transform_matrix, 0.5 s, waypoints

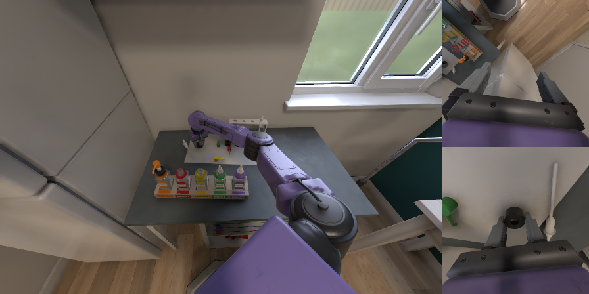R 690 -332 28, 20 -5 -98, 19 98 -1, 38. L 380 250 533, 0 0 -100, 0 100 0, 94. Base. Head -38 46. Camera 114 -49 653, 55 -43 -72, -61 -79 0
right matrix: -0.961 0.191 0.199 0.690 0.186 0.981 -0.045 -0.332 -0.204 -0.006 -0.979 0.028; gripper: 0.038
left matrix: -1.000 0.000 0.001 0.380 0.000 1.000 0.001 0.250 -0.001 0.001 -1.000 0.533; gripper: 0.094
base: 0.000 0.000 0.000
head: -0.661 0.804

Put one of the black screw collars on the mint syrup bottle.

right matrix: -0.817 -0.564 0.117 0.624 -0.572 0.819 -0.050 -0.316 -0.068 -0.108 -0.992 0.106; gripper: 0.033
left matrix: -1.000 0.000 0.001 0.379 0.000 1.000 0.000 0.250 -0.001 0.000 -1.000 0.534
